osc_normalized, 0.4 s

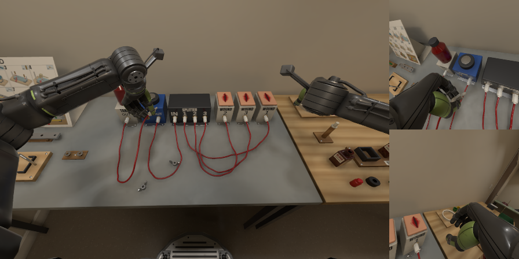R 536 -365 219, 45 -9 -89, 56 -74 36, 25, tips 15 27 125, 21 67 125, 4 66 125, -12 67 122, -28 69 109. L 525 159 170, -4 -32 -95, -60 -75 28, 9, tips 15 -37 124, 21 -61 126, 4 -61 125, -13 -55 122, -28 -55 109. Base. Head 0 50. Camera 101 -1 575, 64 0 -77, 0 -100 0

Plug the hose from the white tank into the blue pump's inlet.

[0.000, 0.000, 0.000, 0.000, 0.000, 0.000, 0.49, 0.000, 0.000, 0.000, 0.000, 0.000, 0.000, 0.000, 0.000, 0.000, 0.000, 0.000, 0.000, 0.000, 0.000, 0.000, -0.062, 0.182, -0.278, -0.093, 0.104, 0.429, 1.00, 0.000, 0.000, 0.000, 0.000, 0.000, 0.000, 0.000, 0.000, 0.000, 0.000, 0.000, 0.000, 0.000, 0.000, 0.000, 0.000, 0.000, 0.000, 0.000, 0.000]
